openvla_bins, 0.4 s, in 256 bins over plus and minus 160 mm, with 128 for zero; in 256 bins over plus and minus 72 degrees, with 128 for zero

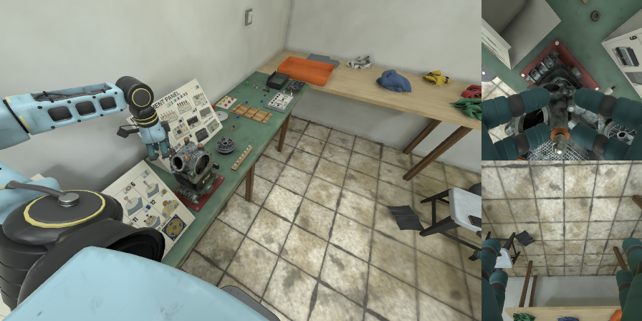R 482 173 285, 17 40 90, -85 -39 34, 112, tips 19 -66 131, 19 66 131, -19 66 131, -19 -66 131. L -263 -23 611, 0 66 75, -29 -72 63, 18, tips 18 17 109, 19 -17 109, -19 -17 109, -19 17 109. Base. Head 31 49. Camera 1466, 0 -66 -75

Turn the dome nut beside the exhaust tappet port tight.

128 128 128 128 128 128 255 128 128 128 128 128 128 128 128 128 128 128 128 142 127 128 128 128 128 40 128 128 128 128 128 128 128 128 128 128 128 128 128 128 128 128 128
